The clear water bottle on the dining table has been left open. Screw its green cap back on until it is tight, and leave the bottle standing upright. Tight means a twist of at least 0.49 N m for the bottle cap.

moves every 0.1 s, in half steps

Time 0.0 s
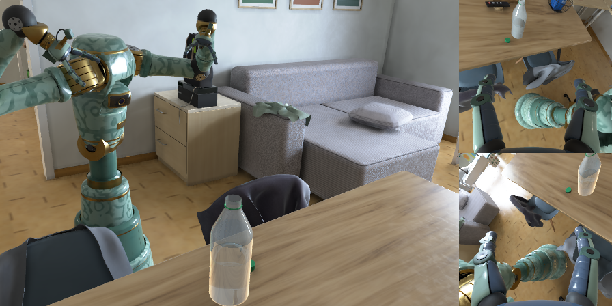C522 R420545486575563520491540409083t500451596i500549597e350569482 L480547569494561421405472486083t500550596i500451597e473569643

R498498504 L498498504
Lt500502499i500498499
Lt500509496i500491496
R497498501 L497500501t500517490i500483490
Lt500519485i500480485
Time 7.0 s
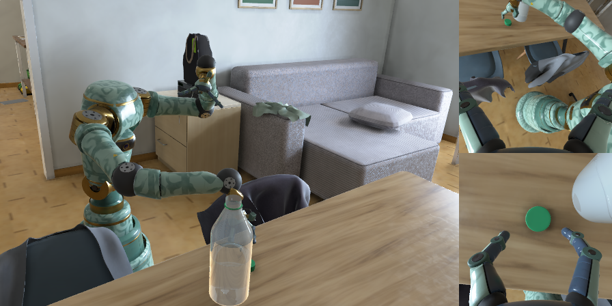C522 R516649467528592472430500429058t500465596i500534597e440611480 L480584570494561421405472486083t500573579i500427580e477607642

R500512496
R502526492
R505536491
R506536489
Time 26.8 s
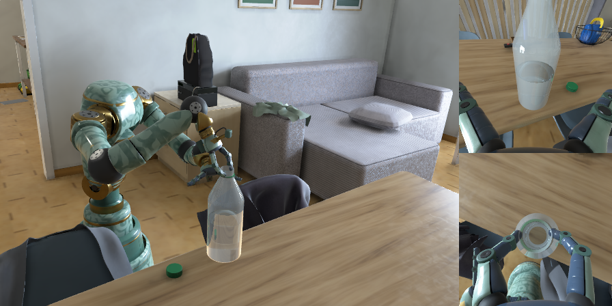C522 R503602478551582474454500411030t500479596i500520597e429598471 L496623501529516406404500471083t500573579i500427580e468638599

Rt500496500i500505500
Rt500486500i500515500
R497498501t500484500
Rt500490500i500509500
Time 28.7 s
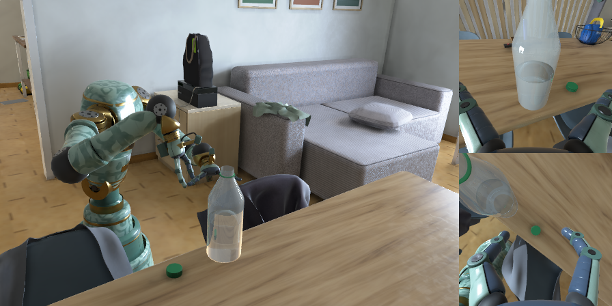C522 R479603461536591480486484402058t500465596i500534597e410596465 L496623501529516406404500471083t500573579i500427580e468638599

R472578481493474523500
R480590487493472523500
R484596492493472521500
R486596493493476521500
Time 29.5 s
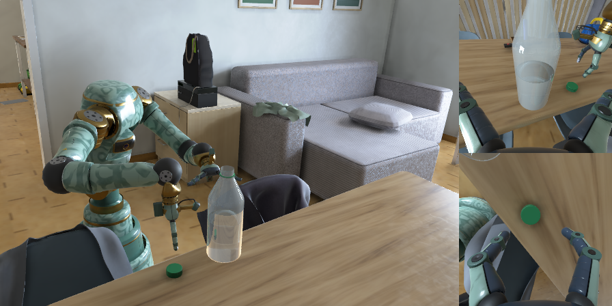C522 R473641456508599491520490402058t500466596i500534597e406603465 L496623501529516406404500471083t500573579i500427580e468638599

R499550502515500515500
R498532504511500510500
R498514504
hold
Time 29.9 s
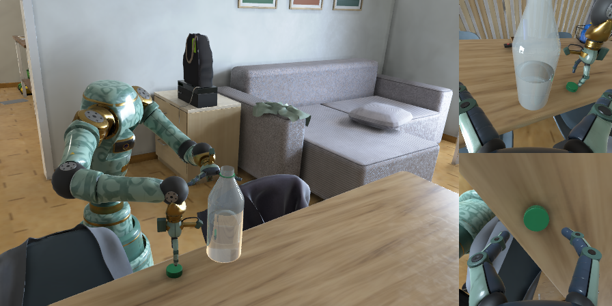C522 R473649456500600500520500402058t500466596i500534597e410606466 L496623501529516406404500471083t500573579i500427580e468638599

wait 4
R499496502
R500496500
hold
hold
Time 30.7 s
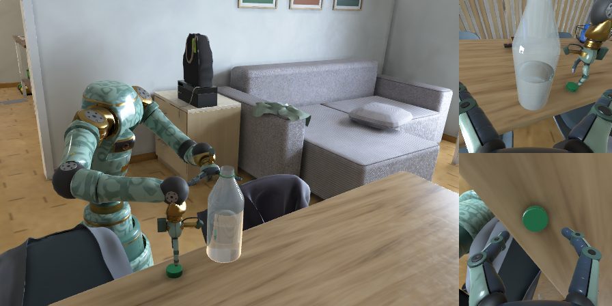C522 R473649456500600500520500402058t500466596i500534597e410606466 L496623501529516406404500471083t500573579i500427580e468638599

hold
R498512504 L503500486t500495504i500504504
R496526503 L509504466
R497534501 L514508447i500504504
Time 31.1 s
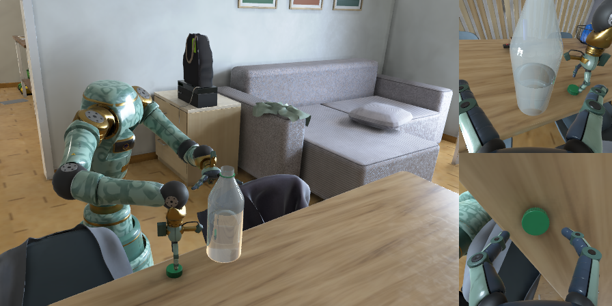C522 R473653456500600500520500402058t500466596i500534597e410607466 L498624496529516406404500471083t500565587i500430583e468637595

R499536502 L519508438i500504503
R498532504 L520508436i500504503
R498526504 L518508439t500505495i500504502
R497514501 L512506450t500500499i500506504
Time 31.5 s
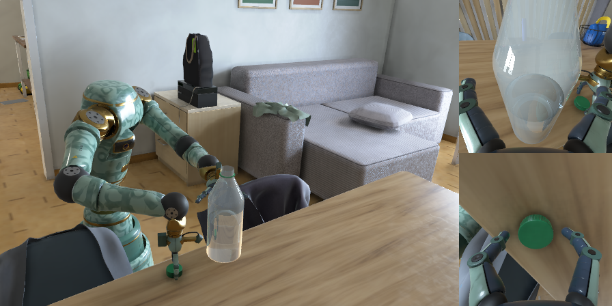C522 R473660456500600500520500402058t500466596i500534597e410609466 L502626481529516406404500471083t500569583i500436587e468628583

L509504466t500491507i500518510
L503500486t500498502i500504503
Lt500499501i500496497
R498498504 Lt500501499i500491494
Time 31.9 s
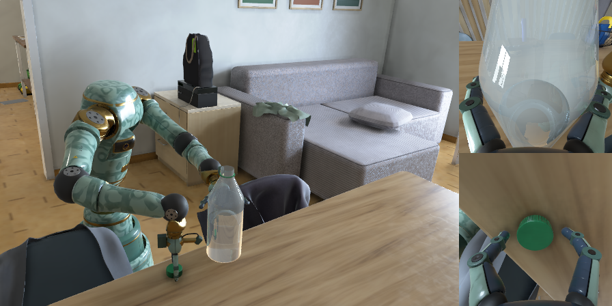C522 R473660456500600500520500402058t500466596i500534597e410609466 L503627478529516406404500471083t500565586i500440590e467623577

hold
hold
hold
hold
L493498505
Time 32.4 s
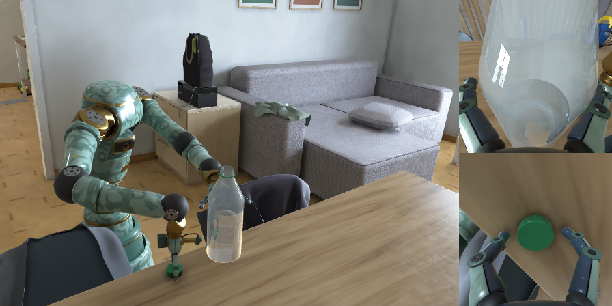C522 R473660456500600500520500402058t500466596i500534597e410609466 L503627478529516406404500471083t500564587i500436587e467623578

hold
hold
hold
Rt500513500i500489500 Lt500488508i500512508
R496498503
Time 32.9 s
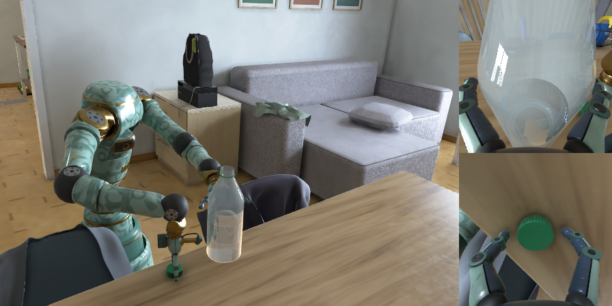C522 R473660456500600500520500402053t500468596i500532597e410609466 L503627478529516406404500471083t500562588i500438589e467624578

Rt500510500i500489500 Lt500488508i500512508
Rt500504499i500490498 Lt500497502i500512504
Rt500517495i500473491 Lt500501499i500502501
Rt500524491i500467485 Lt500495502i500511504
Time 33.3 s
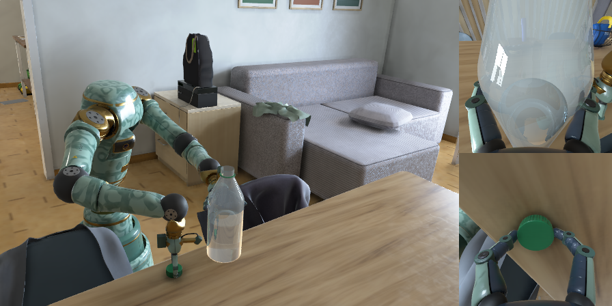C522 R473660456500600500520500402035t500477596i500522596e410609466 L503627478529516406404500471083t500554594i500449595e467624578

Rt500522492i500472488 Lt500493503i500508503
Rt500519494i500474491 L496496503t500489505i500513505
Rt500516496i500478493 Lt500490504i500513505
Rt500513497i500481495
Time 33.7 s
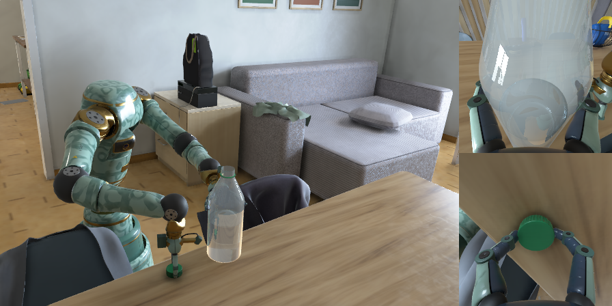C522 R473660456500600500520500402033t500478596i500522597e410609466 L503627478529516406404500471083t500550596i500450596e467624578

Rt500511497i500483495 Lt500492503
R499494502i500485496 Li500514505
R496476503t500510498i500486497
R497452505500498500500 L496498503
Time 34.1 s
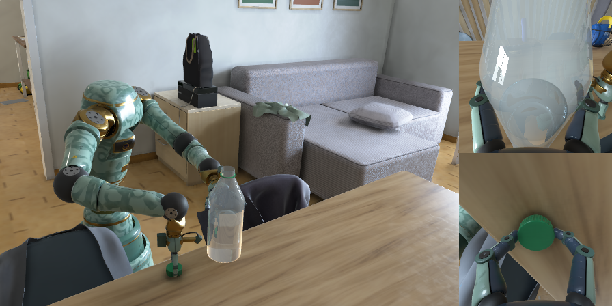C522 R473658456500600500520500402034t500478596i500523597e410609466 L503627478529516406404500471083t500550596i500449596e467624578

R502424510500488500500 L496500503
R508402511500478500500 L496502503
R512392511500470500500 L496504503
R516390513500466500500 L496506503
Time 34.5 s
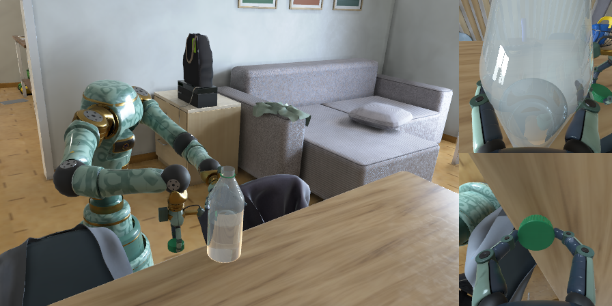C522 R474639457500600500534500406034t500478596i500523597e412604466 L503627478529516406404500471083t500550596i500449596e467624578

R516390513500464500500 L496508503
R514390512500464500500e543464509 L496510503
R516388513500464500500e542444510
R516390513500464500500e539428516 Le500498496
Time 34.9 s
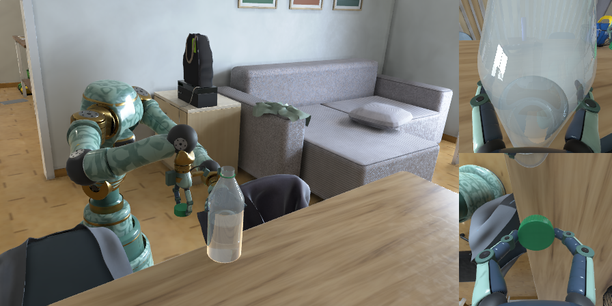C522 R478615460500600500558500419034t500478596i500523597e420596467 L503628478529516406404500471083t500550596i500450596e467624578

R519394515500464500500e538414522
R527400518500464500500e538410531
R540416527500464500500e548420543
R555440537500462500500e557432554
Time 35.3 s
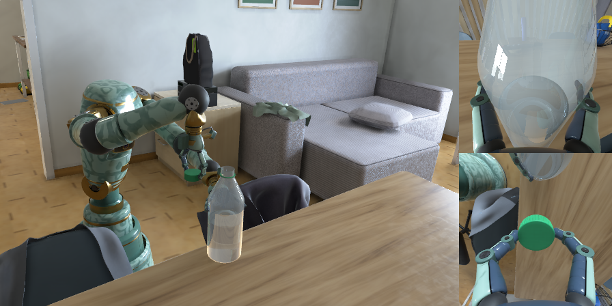C522 R485595463500600501578501437034t500478596i500523597e428578474 L503628478529516406404500471083t500550596i500450596e467624578

R567468544498464499500e568454560
R571488546499468497500
R559500539501476498500 Lt500490503i500516504
R538504526500486500500 Lt500488504i500518505
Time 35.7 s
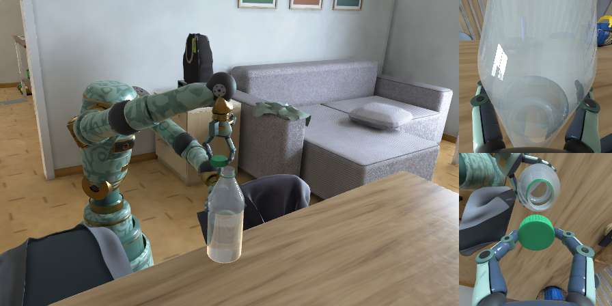C522 R499591472500600501590500457034t500478596i500523597e441572485 L503628478529516406404500471083t500550596i500450596e467624578

R517502515498494499500 Lt500487504i500519505
Lt500486504i500521504
Lt500485504i500523504
Lt500483504i500525504
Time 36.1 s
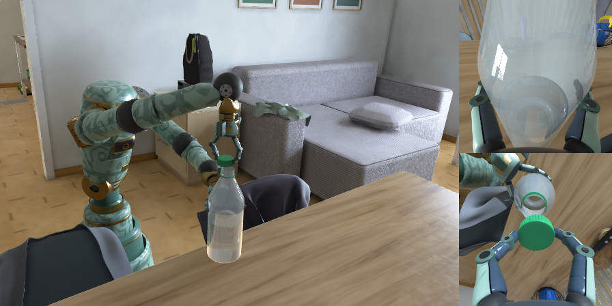C522 R502592473500600500592500460034t500478596i500523597e444572488 L503628478529516406404500471083t500549596i500452597e467624578

Lt500482504i500526504
Lt500481504i500529504
Lt500481504i500531504
R495500504 Lt500479504i500533503
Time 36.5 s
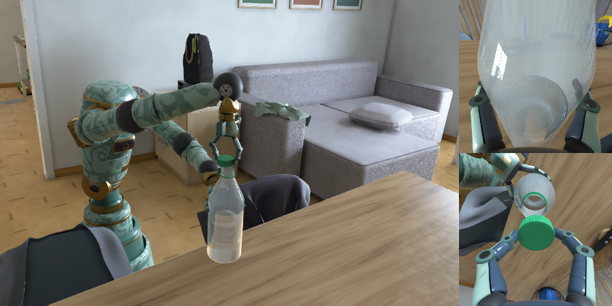C522 R502592473500600500592500460034t500478596i500523597e444572488 L503628478529516406404500471083t500548596i500452596e467624578

Lt500478504i500536503
Lt500477504i500538502
Lt500476504i500540502
Lt500474504i500542501
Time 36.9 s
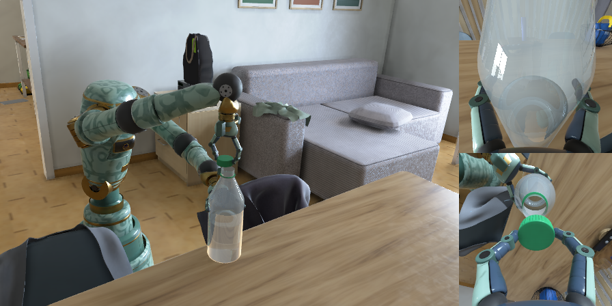C522 R501592473500600500592500460034t500478596i500523597e444572487 L503628478529516406404500471083t500547597i500453597e467624578

R499504511 Lt500473503i500543500
R506512523 Lt500472503i500545499
R509516527 Lt500470503i500547498
R505516521500498500500 Lt500469503i500549498
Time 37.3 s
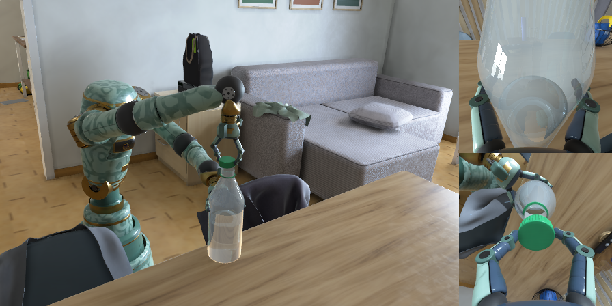C522 R503594477500600500592500460034t500478596i500523597e444573487 L503628478529516406404500471083t500547597i500453597e467624578

R499514511 Lt500468502i500551496
R497514505 Lt500467502i500552495
R498510504 Lt500466502i500554494
R498504504 Lt500465501i500556493
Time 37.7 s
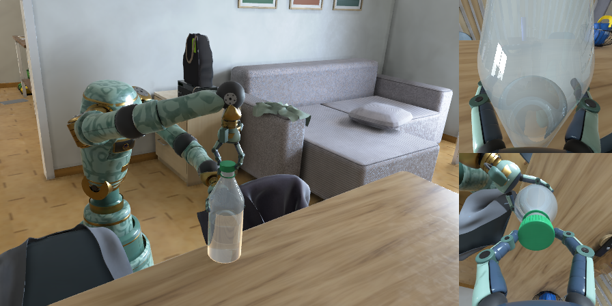C522 R503597478500600500592500460034t500478596i500523597e443574486 L503628478529516406404500471082t500546597i500453597e467624578

hold
hold
R496504503t500512497i500482496
R498510504t500522492i500469487
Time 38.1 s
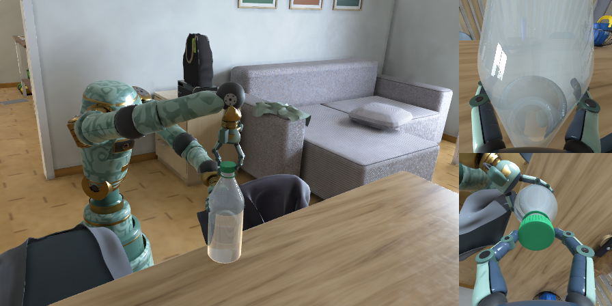C522 R503598478500600500592500460034t500478596i500523597e443575485 L503628478529516406404500471082t500546597i500453597e467624578

R498510504t500531484i500459474
R497506501500504500500t500531483i500459473
R497504501500516500500t500531483i500458472
R499502502500534500500
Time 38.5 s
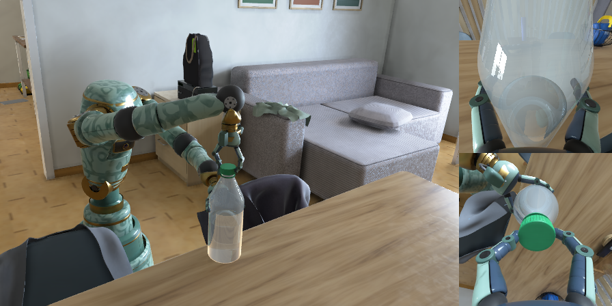C522 R503599478500600500590500456032t500480596i500523597e443575485 L503628478529516406404500471082t500546597i500453597e467624578

R499502502500564500500t500530484
R499502502500592500500
R499502502500606500500
R499502502500608500500
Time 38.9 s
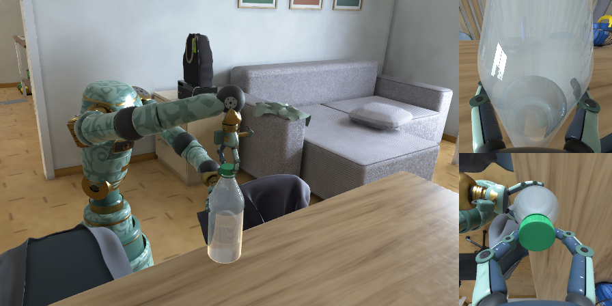C522 R504599478501600500549500413032t500480596i500522597e443575485 L503628478529516406404500471082t500546597i500453597e467624578

R500502500500608500500
R500502500500608500500
R500502500500608500500
R498502499500606500500
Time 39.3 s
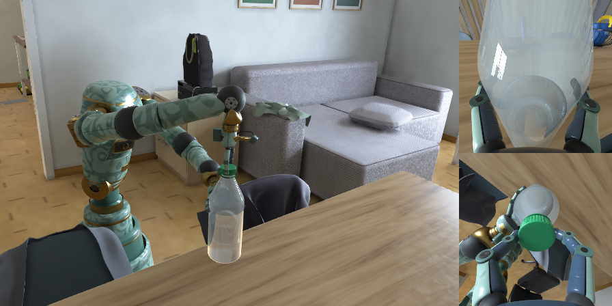C522 R504600478501600500473500404032t500480596i500522597e443575485 L503628478529516406404500471082t500546597i500453597e467624577

R497502501500606500500e504494505
R497502501500608500500
R497502501500608500500
R498502499500608500500
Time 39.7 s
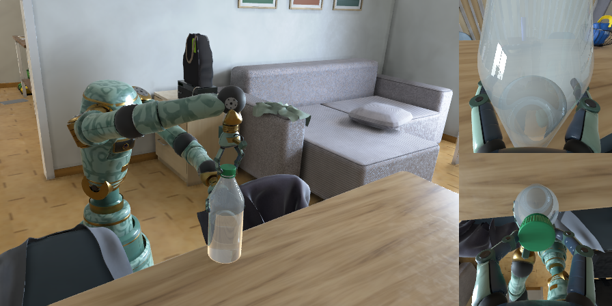C522 R504600477500600500413500451032t500480596i500523597e443574486 L503628478529516406404500471082t500546597i500453597e467624577

R497502501500608500500
R497502501500608500500
R496502500500608500500
R496502500500608500500
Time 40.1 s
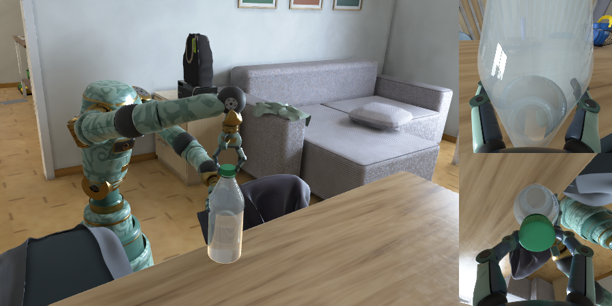C522 R504600477500600500404500528032t500480596i500523597e443574486 L503628478529516406404500471082t500546597i500453597e467624577

R496502503500606500500
R496502503500606500500
R495502502500608500500
R496500503500606500500e500494504
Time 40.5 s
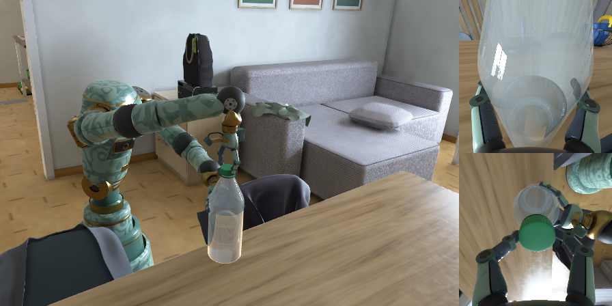C522 R503600477500600500452500588032t500480596i500523597e443574485 L503628478529516406404500471082t500546597i500453597e467624578

R496500503500598500500
R496502503500588500500
R496502503500572500500
R496500503500554500500
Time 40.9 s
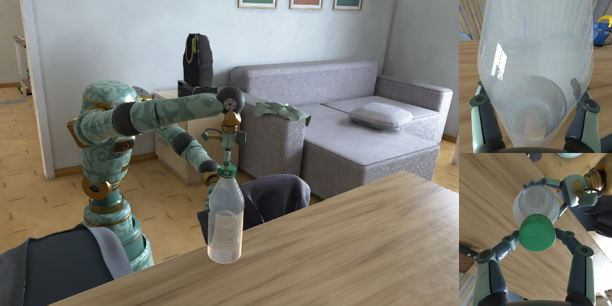C522 R503600477500600500514500599032t500480596i500523597e442573485 L503628478529516406404500471082t500546597i500453597e467624578

R498500504500530500500
Lt500466501i500557492
hold
hold
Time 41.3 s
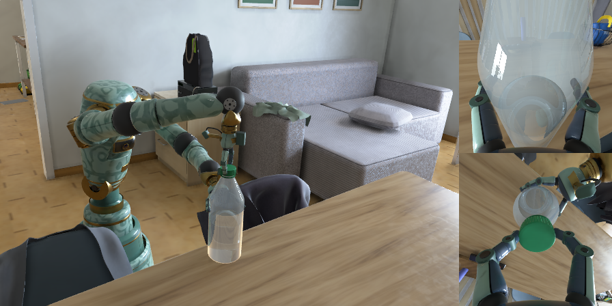C522 R503600477500600501526500597032t500480595i500523597e442573485 L503628478528516405404500471082t500546597i500453597e467624578

R499500502500512500500
R499500502500520500500
R499500502498516499500
hold
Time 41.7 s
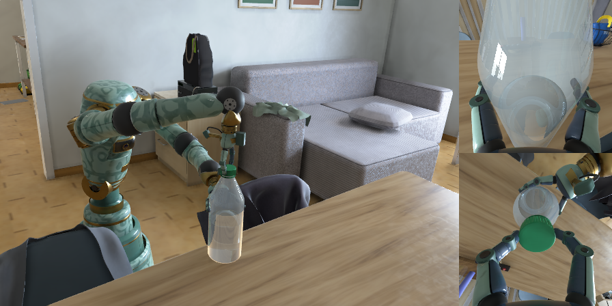C522 R503600477500600501533500594032t500480595i500523597e442573485 L503628478528516405404500472082t500546597i500453597e467623578

hold
R497500501500512500500
R497500501500520500500
hold
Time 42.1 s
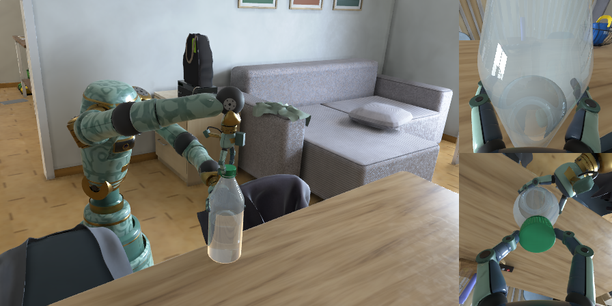C522 R503600477500600501539499592032t500480595i500523597e442573485 L503628478528516405404500472082t500546597i500453597e467623578

R499500502498508499500
hold
R500500500
hold
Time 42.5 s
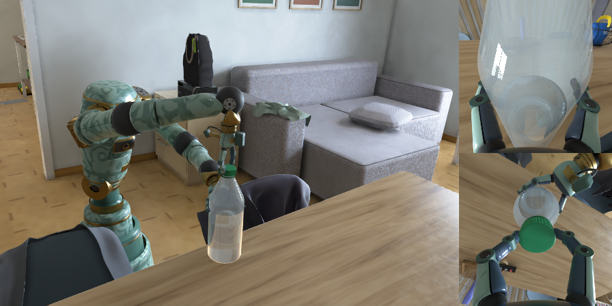C522 R503600477500600500541500591032t500480595i500523597e442573485 L503628478528516405404500472082t500546597i500453597e467623578

hold
Rt500523490i500465482
Rt500508498i500486497
Rt500499500i500501500
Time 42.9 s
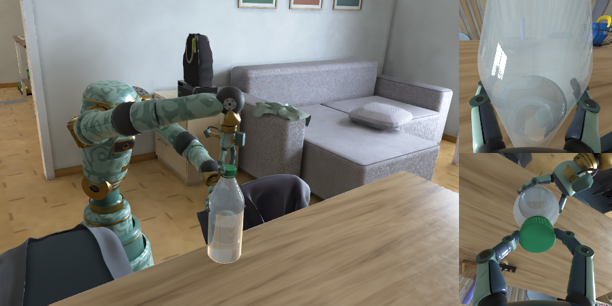C522 R503600477500600500541500591033t500480595i500523597e442573485 L503628478528516405404500472082t500546597i500453597e467623578

Rt500497500i500503500
Rt500495500i500504500
Rt500491500i500506500
Rt500493501
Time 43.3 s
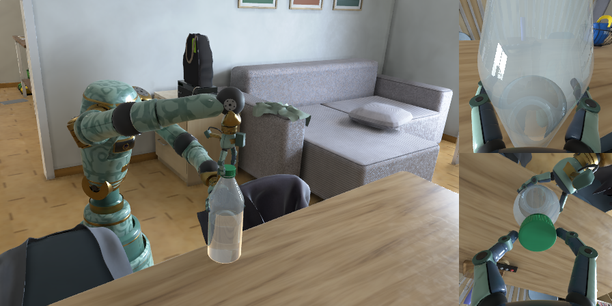C522 R503600477500600500542500591043t500474596i500528597e442573485 L503628478528516405404500471082t500546597i500453597e467624578

Ri500503500
hold
hold
R496498503500456500500i500499500
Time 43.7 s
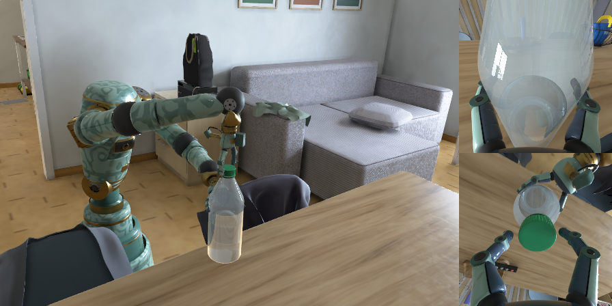C522 R503600477500600500539500592051t500470596i500531597e442573485 L503628478528516405404500471082t500546597i500453597e467624578

R496498503500418500500
R499498502500438500500
hold
R496500503500496500500
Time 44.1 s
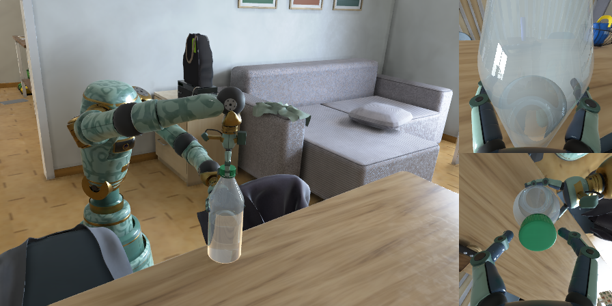C522 R503600477500600500504500600050t500470596i500530597e442573485 L503628478528516405404500471081t500546597i500453597e467624578

Li500558491
hold
R498498504t500505500i500494500
R497498505t500511500i500488500
R497498505t500511500i500488500
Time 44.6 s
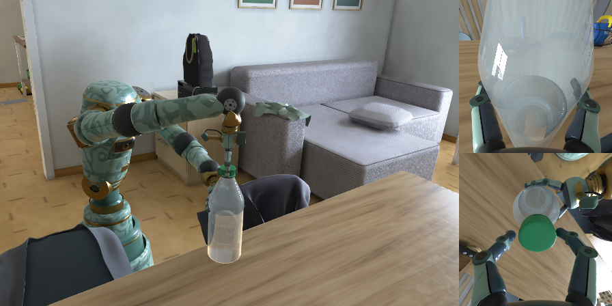C522 R503600477500600500503500600040t500474597i500525597e442573485 L503628478529516405404500471081t500546597i500453597e467624578

R497496505t500512500i500488500
Rt500506499i500491498
Rt500518493i500474489
Rt500529485i500461476
Rt500531482i500459472
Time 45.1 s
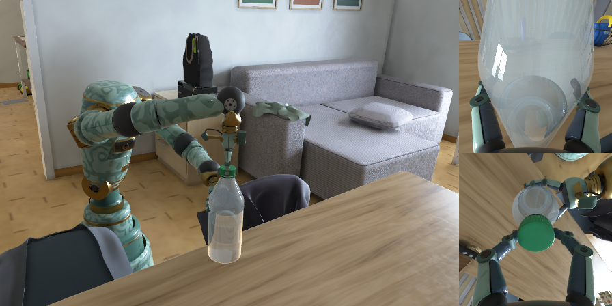C522 R503600477500600500503500600032t500479596i500522597e442573485 L503628478529516405404500471081t500546597i500453597e467624578

R496498503500504500500t500532482i500459471
R496498503500518500500t500531483
R497498505500532500500
R497498505498540499500
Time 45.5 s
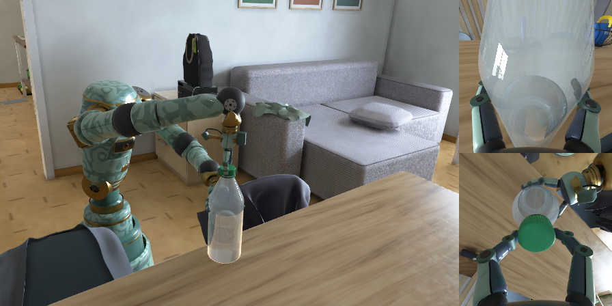C522 R503600477500600501519500598032t500479596i500522597e442573485 L503628478528516405404500471081t500546597i500454597e467624578

R496498503498540499500
R496498503500528500500
hold
hold
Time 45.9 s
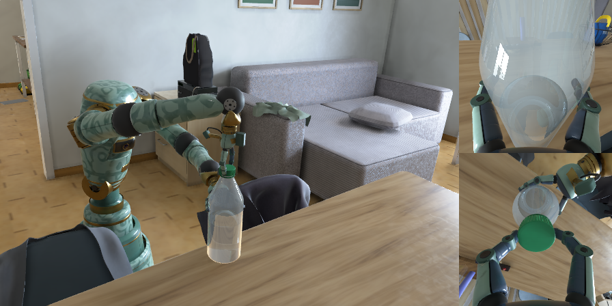C522 R503600477500600500533500595032t500479596i500522597e442573485 L503628478527516405404500472081t500547597i500454597e467624578

R498496504500486500500 L497498501t500474503i500545498
R498496504500470500500 L497496501t500491502i500515503
R498498504498470499500 Lt500501500i500499500
R498498504499478497500 Lt500503500i500497500
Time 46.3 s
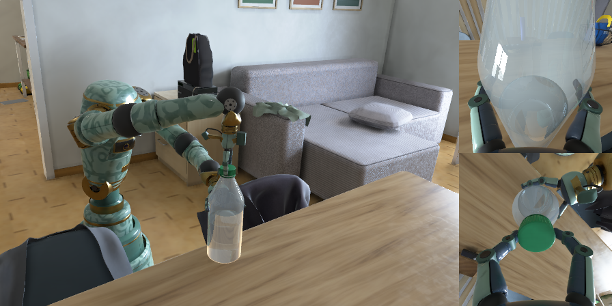C522 R503600477500600500514500599032t500479596i500522597e442573485 L503628478528516405404500472083t500549596i500450596e467624578

R496498503498488486500 Lt500504499i500497499
R496498503496496473500 L497496505t500515490i500486491
R494498503497500467500e451502464 L491494522t500522483i500479484
R494496503497500467500 L484490544t500517486i500482486
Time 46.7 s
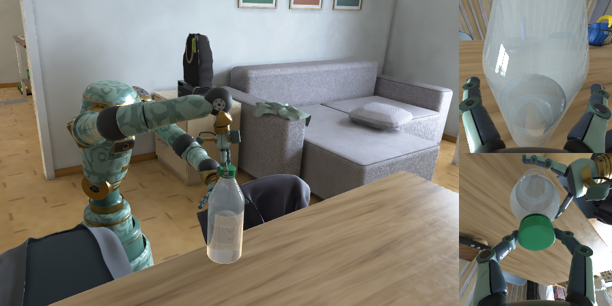C522 R503600477519598498511500599032t500479596i500522597e434573479 L502627481529516406404500471083t500568584i500433586e467626579

R494486503497502476500 L477486567t500506494i500492493
R497478501498504486500 L474484581t500499501i500500499
R499472493497508487500 L472474585
R498474483496512487500 L472466576i500499499
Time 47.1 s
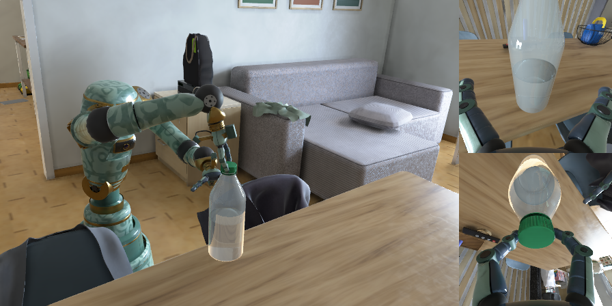C522 R503597476531595495515500599032t500479596i500522597e429573476 L497623497529516406404500470083t500570583i500434586e468636594

R496478469495514484500 L477468558
R499484459496514482500 L486476540
R501490446496514482500 L491486522
R503494438496514482500 L495492509
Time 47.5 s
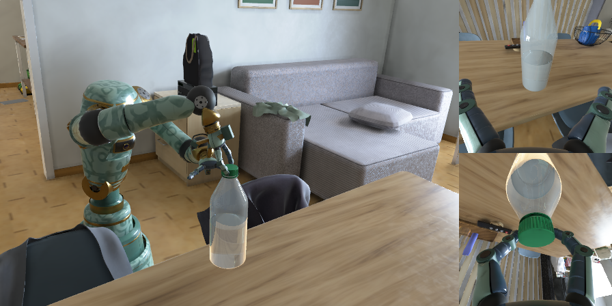C522 R504595465541590489526500597032t500479596i500522597e425575474 L495619504529516406404500471083t500569583i500432584e468638601

R504496432495514484500
R503496429495514484500
R504500432496512487500
R503502438497508492500
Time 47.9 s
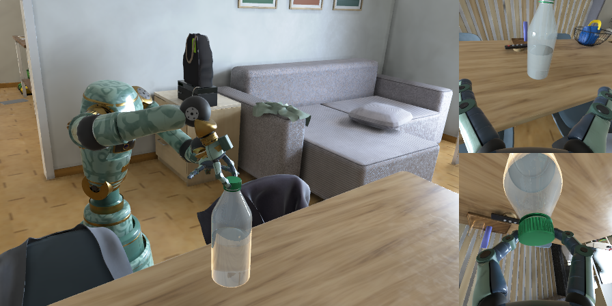C522 R506596449549585482534500594032t500479596i500522597e425577472 L495619504529516406404500471083t500569583i500432584e469638601

R503506450499504497500
R502508461501502503500
R500510473
R498508483501500503500
